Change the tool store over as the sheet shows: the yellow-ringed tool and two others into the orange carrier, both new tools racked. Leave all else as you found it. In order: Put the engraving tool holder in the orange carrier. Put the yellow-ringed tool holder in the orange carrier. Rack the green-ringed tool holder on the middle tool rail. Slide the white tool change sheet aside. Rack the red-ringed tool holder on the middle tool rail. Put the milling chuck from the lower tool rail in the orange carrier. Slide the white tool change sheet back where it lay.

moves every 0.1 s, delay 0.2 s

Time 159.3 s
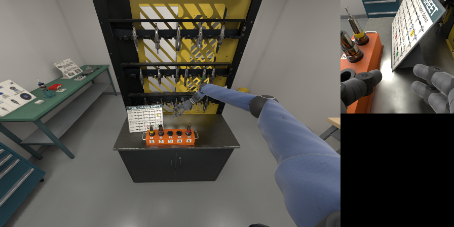C538 R511661453426566490496511599049t500464677i515536678m485535678e616575359

R518470464509500484500e531469485
R519472463508502484500
R519473463508503483500
R518477464508503483500
R517482465508503483500
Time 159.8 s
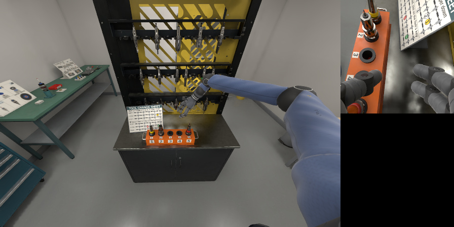C538 R522647437449586504498494600049t500464677i515536678m485535678e636559349

R516488468507504483500
R516493471507505483500e501482499
R514502475508505484500e497486502
R512509479509505484500
R509519484509505485500
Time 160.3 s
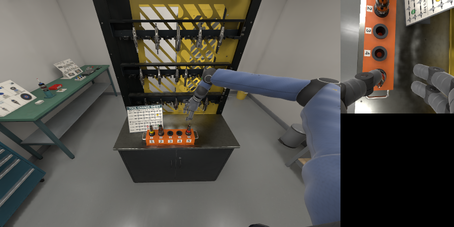C538 R533640420477595522501478597049t500463677i515536678m485535678e643549344

R506526489509505487500e483500513
R503519494506503492500e488499509
R500506497e496500503
Re500501500
hold
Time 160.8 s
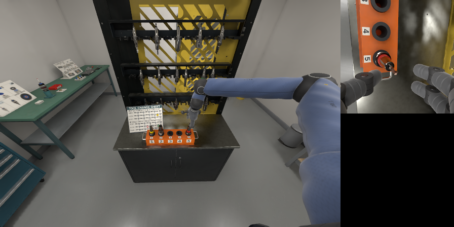C538 R539649414500592538502462592050t500463677i515536678m485535678e638546348

hold
hold
hold
R498499500
R498500500
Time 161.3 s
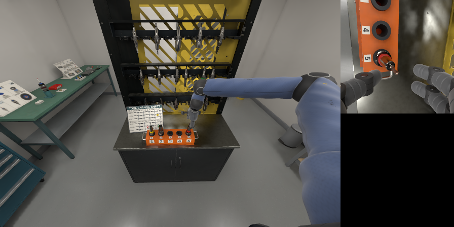C538 R539649413501593538502462593050t500463677i515536678m485535678e638546348

hold
hold
hold
R499512499500501500500
R498526499
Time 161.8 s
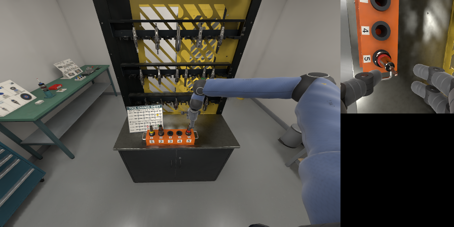C538 R539649414501593538502462593050t500463677i515536678m485535678e637546348

R498534499
R499532499e498518501
R500532498500500500500e498517501
R499529498e500519500
R499516498e501512498
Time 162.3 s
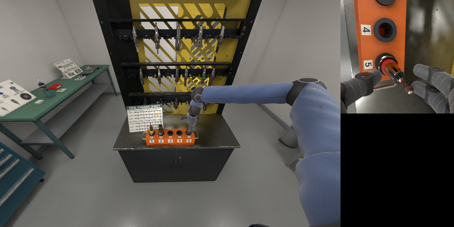C538 R538662414501593537503463593050t500463677i515536678m485535678e636551350

hold
R499501498
hold
R499499499t500501500
R500503498i500499500m500499500
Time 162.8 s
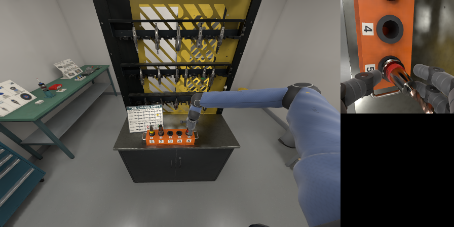C538 R538671414501593537503463593050t500463677i515536678m485535678e635557350

R500507498500501500500
R499509498
R499509499
R499509499
R499509499
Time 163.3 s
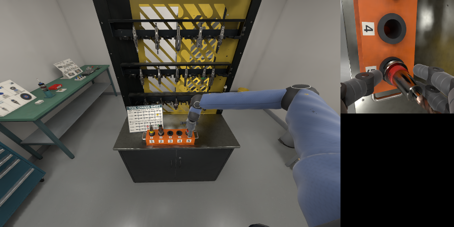C538 R538674413501593537504463593048t500464677i515535678m485534678e635559350

hold
R499501498
Rt500504500i500496500m500496500
Rt500505500i500495500
R499500498501500500500t500505500i500495500m500496500
Rt500505500i500495500m500496500
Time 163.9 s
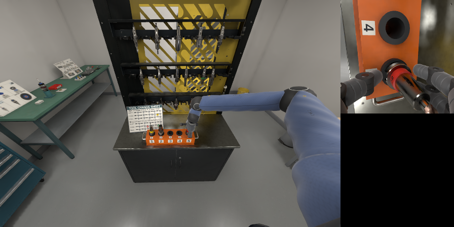C538 R538677413501593537504463593047t500465677i515535678m485534678e635561350

Rt500505500i500495500m500496500
Rt500505500i500495500m500496500
Rt500505500i500495500m500496500
Rt500504499i500497499m500498500
Rt500513495i500490497m500491497
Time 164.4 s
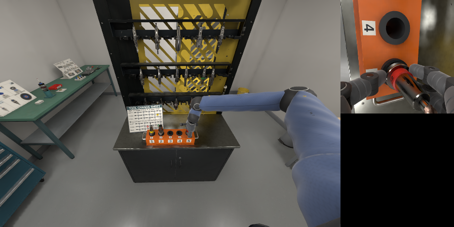C538 R538677413501593537504463593034t500472677i515528679m485529678e635561350

Rt500522491i500483494m500484495
Rt500524490i500481494m500482494
Ri500481494
Rm500483495
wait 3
R499493499
R499486500
R499478500
R499474498e503487498
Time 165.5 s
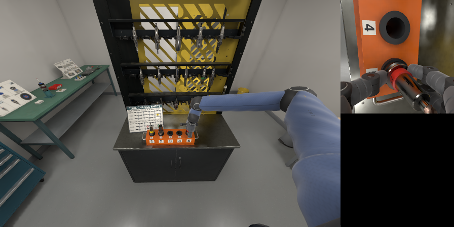C538 R538677413501593537504463593029t500474676i515526677m485526677e635561350

R499468497
R498464499
R499465499
R499468499
R499478499e501487500
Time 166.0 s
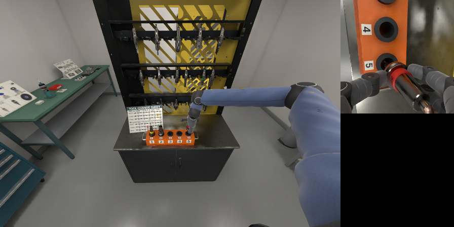C538 R538664413501593538504462592029t500474676i515526677m485526677e636556349

hold
hold
hold
hold
hold
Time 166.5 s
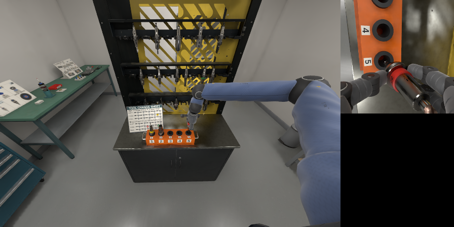C538 R538656413501593538504462593029t500474676i515526677m485526677e636550349

hold
R499496498
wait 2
R499497498
hold
R498493499498498503500
R495485501494495509500
R492479502491493514500
R492476504490492515500
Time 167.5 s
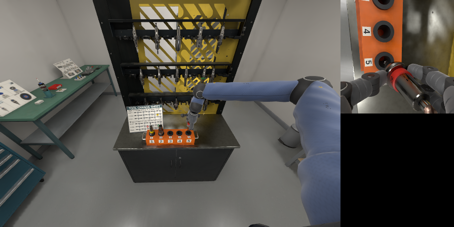C538 R538655413498594535503465594029t500474676i515526677m485526677e638550348

R491476506490492516500
R490476507491492516500
R491475508491492517500
R491474509491492517500
R491473511492493517500
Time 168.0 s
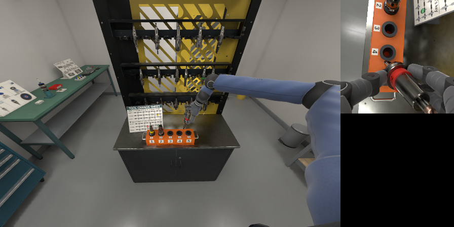C538 R533645416469594516497482598029t500474676i515526677m485526677e647551341

R490473512492493517500e500503501
R490473513492493518500
R489473514492493518500
R489473516493494518500
R488472517494494518500
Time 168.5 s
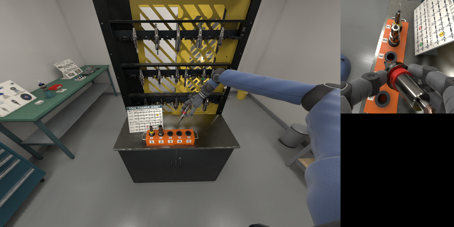C538 R527634422441580496487496599029t500474676i515526677m485526677e648553340

R488473517494495518500
R488472519494496519500e483511512
R487474519494497519500e482511513
R487475519494498519500
R487477519495500519500
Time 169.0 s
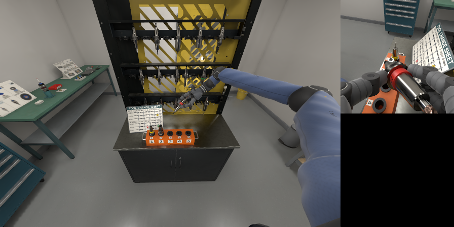C538 R521620432419555480478502597029t500474676i515526677m485526677e641558345

R487480518495501520500
R486482516495502520500
R486484515495503519500
R487486514494504519500
R487489512494505519500
